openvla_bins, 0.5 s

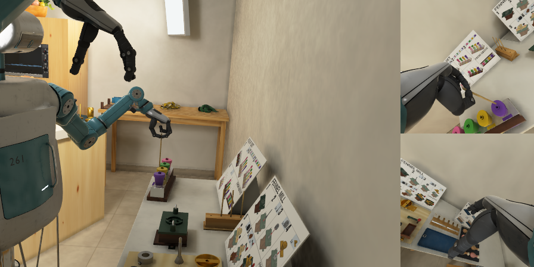R -189 -120 723, -7 97 21, 96 12 -23, 96, tips 15 -12 123, 21 106 124, 4 106 125. L -168 24 1649, 4 98 22, -100 4 1, 0, tips 18 -37 106, 20 -52 108, 6 -44 67. Base. Camera 662, 7 -97 -21

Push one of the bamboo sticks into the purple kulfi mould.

128 128 128 128 128 128 255 128 128 128 128 128 128 128 128 128 127 147 132 144 126 128 1 128 128 128 128 128 128 128 128 128 128 128 128
